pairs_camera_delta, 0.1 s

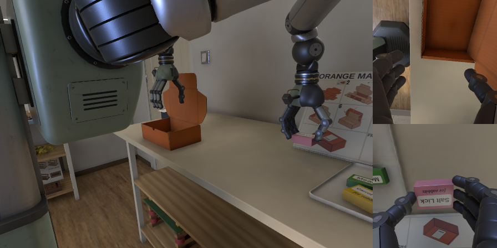R 344 29 670, 9 97 24, -59 -14 79, 55, tips 0 -38 145, 23 35 146, 0 35 147, -23 35 146. L -65 -88 920, 8 97 25, 79 -21 58, 95, tips 0 57 145, 23 -56 146, 0 -56 147, -23 -56 147. Base. Camera 326, -7 -97 -24

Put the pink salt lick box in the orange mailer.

R: position x=-45 y=-5 z=+23 rotation rx=+0.4 ry=-0.2 rz=+0.5 grip=-15 thumb thumb_x=+0 thumb_y=+9 thumb_z=-1 index index_x=+0 index_y=-6 index_z=-1 middle middle_x=+0 middle_y=-6 middle_z=-1 ring ring_x=+0 ring_y=-5 ring_z=-1 | L: position x=+0 y=+0 z=+0 grip=+1 thumb thumb_x=+0 thumb_y=+0 thumb_z=+0 index index_x=+0 index_y=+0 index_z=+0 middle middle_x=+0 middle_y=+0 middle_z=+0 ring ring_x=+0 ring_y=-1 ring_z=+0 | base forward=+0 left=+0 turn_left=+0.0
